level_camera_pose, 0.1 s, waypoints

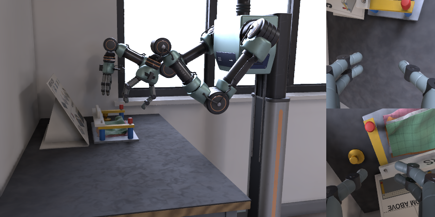R -283 254 1720, -9 100 -2, -3 -2 -100, 44, tips 0 -31 145, 12 31 147, -12 31 147. L -105 233 1307, -41 91 -5, 85 40 34, 59, tips 0 39 146, 12 -38 146, -12 -38 147. Base. Camera 426, 0 19 98, 100 -1 0
R429563680491600498497498400044t500500500i500500500m500500500 L474558577459591495585540534059t500500500i500500500m500500500 B500500500

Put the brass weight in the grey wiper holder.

R425566694497600499506499400047t500498500i500501500m500501500 L474558577459591495585540533060i500501500m500501500 B499499500
